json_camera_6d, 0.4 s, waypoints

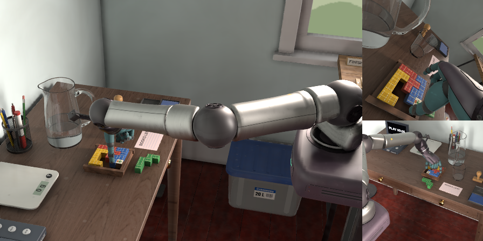R -198 89 1535, 1 83 55, 19 -54 82, 59, tips 16 -3 124, 15 98 125, 6 44 65, -10 42 58, -22 41 52. Camera 977, 3 -83 -55
{"arm": {"position": [-0.198, 0.089, 1.535], "rotation": [-0.981, -0.100, 0.166, 0.194, -0.541, 0.818], "gripper": 0.059, "thumb": [0.016, -0.003, 0.124], "index": [0.015, 0.098, 0.125], "middle": [0.006, 0.044, 0.065], "ring": [-0.010, 0.042, 0.058], "little": [-0.022, 0.041, 0.052]}}

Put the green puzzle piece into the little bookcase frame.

{"arm": {"position": [-0.197, 0.076, 1.527], "rotation": [-0.981, -0.101, 0.166, 0.194, -0.541, 0.818], "gripper": 0.059, "thumb": [0.016, -0.003, 0.124], "index": [0.015, 0.097, 0.125], "middle": [0.006, 0.044, 0.074], "ring": [-0.010, 0.040, 0.064], "little": [-0.021, 0.040, 0.057]}}
